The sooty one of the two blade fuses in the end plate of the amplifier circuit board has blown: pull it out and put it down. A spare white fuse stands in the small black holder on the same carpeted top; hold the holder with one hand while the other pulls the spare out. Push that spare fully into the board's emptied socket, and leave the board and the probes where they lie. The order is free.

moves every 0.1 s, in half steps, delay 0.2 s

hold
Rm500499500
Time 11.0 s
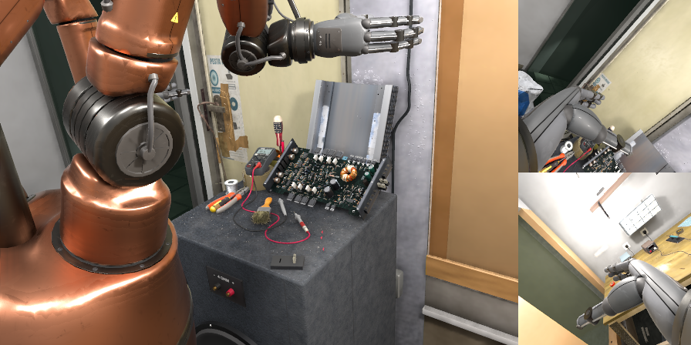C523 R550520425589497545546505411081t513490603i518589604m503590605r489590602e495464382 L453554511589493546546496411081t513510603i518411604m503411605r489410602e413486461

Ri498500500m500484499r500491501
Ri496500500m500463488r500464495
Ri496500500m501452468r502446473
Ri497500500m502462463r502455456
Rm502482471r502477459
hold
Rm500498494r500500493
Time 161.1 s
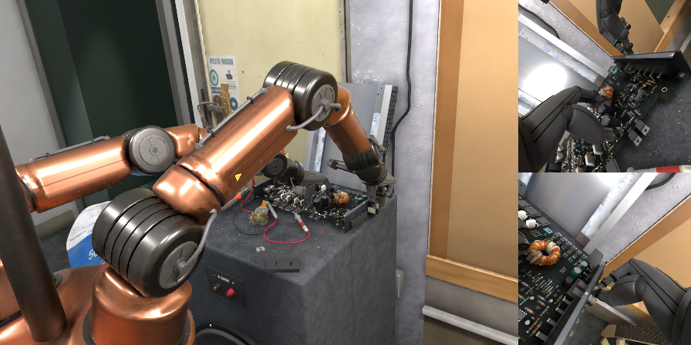C523 R563636504491599515574497567000t513533604i514545605m505538553r492536547e516545429 L531638515517598512419520446040t512487604i520435605m505433605r492464547e441572460

hold
hold
hold
hold
hold
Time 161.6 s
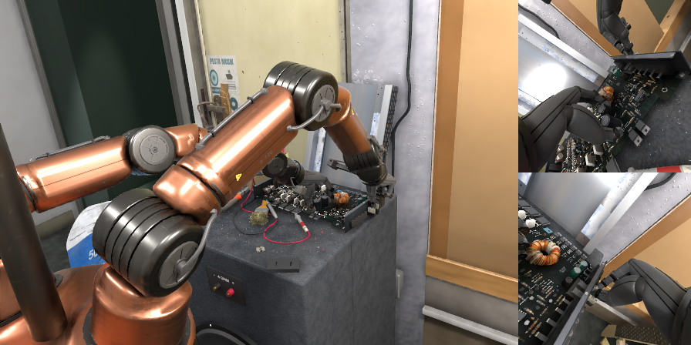C523 R563636504491599515574497567000t513532604i514545605m505538553r492536547e516545429 L531638515516598511419520446040t512487604i520435605m505433605r492464547e441572460

R500500500500498500500
hold
R499500498500498500500
R499502498500496500500
hold
hold
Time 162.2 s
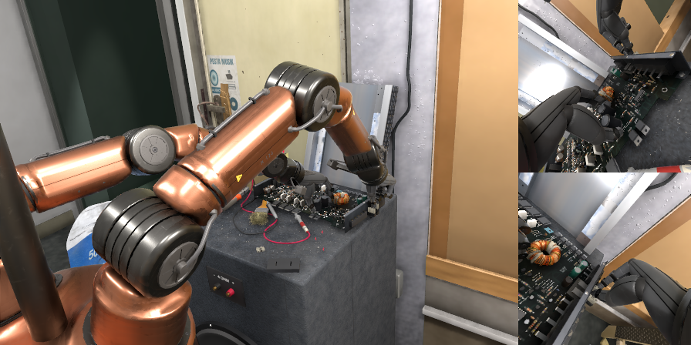C523 R562636504491599514573497568000t513533604i514545605m505538553r492536547e517545428 L531638515516598511419520446040t512487604i520435605m505433605r492464547e441572460

hold
hold
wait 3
R499500498 L500502500
R500498500 L500504500
R500498500 L500506500
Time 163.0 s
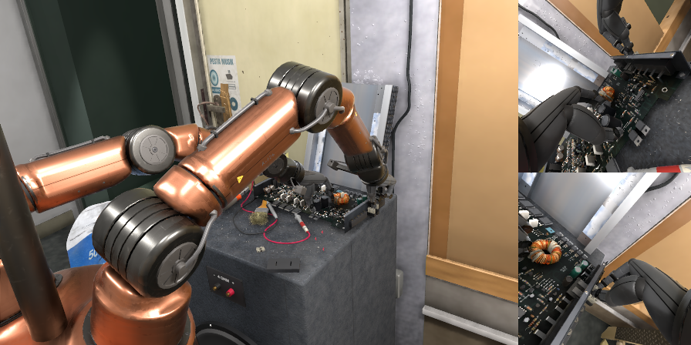C523 R562636504491599514573497569000t513533604i514545605m505538553r492536547e517545428 L531638515516598511419520446040t512487604i520435605m505433605r492464547e441572460

R500498500 L500508500
hold
hold
hold
hold
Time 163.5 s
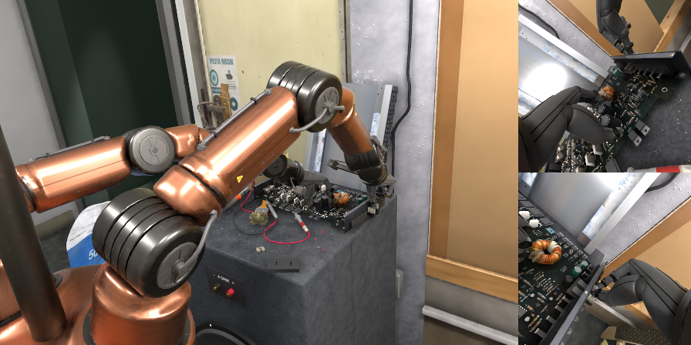C523 R562636504491599514573497569000t513532604i514545605m505538553r492536547e517545428 L531638515516598512419520446040t512487604i520435605m505433605r492464547e441572460

hold
R498498501
hold
R498500501
R500502500
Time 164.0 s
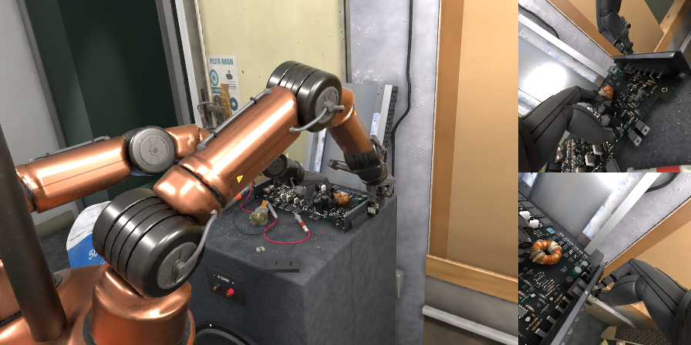C523 R562636504491599514573497569000t513532604i514545605m505538553r492536547e517545428 L531638515516598512419520446040t512487604i520435605m505433605r492464547e441572460

R500504500
R500506500
R500506500
R500506500t501507498
hold
hold
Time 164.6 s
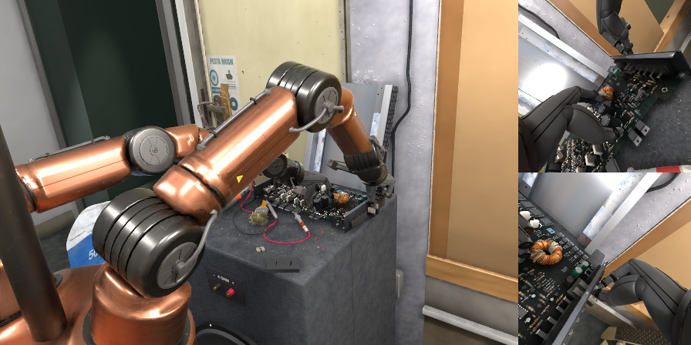C523 R562636504491598515573497569000t513533604i514545605m505538553r492536547e517545428 L531638515516598512419520446040t512487604i520435605m505433605r492464547e441572460

hold
hold
hold
R499504498
hold
R498504497
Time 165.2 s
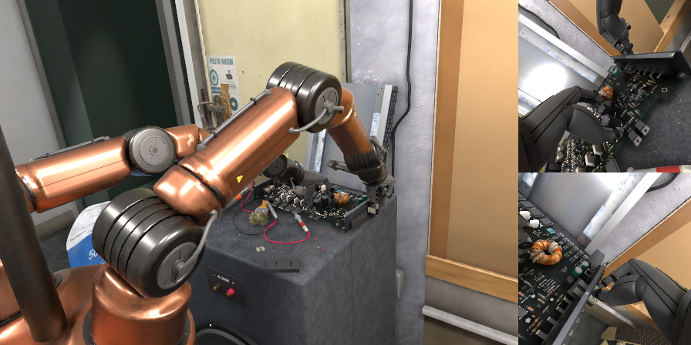C523 R562636504491598515573497569000t513533605i514545605m505538553r492536547e517545428 L531638515516598512419520446040t512487604i520435605m505433605r492464547e441572460

hold
hold
hold
R498504497
hold
hold
